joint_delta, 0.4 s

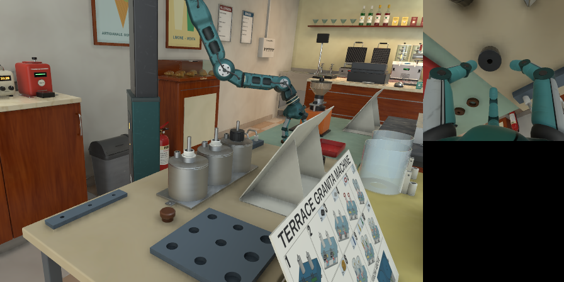R joints 17 19 67 -16 -50 -155, 522 -161 880, 0 1 -100, -80 60 1, 69, tips 0 -43 152, 37 22 153, -37 21 152. Torso joints 839. Base. Camera -272 -1277 1246, 33 90 -29, 94 -33 5

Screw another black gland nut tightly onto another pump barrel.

R511531412488563512499t500500500i500500500m500500500 B500500500
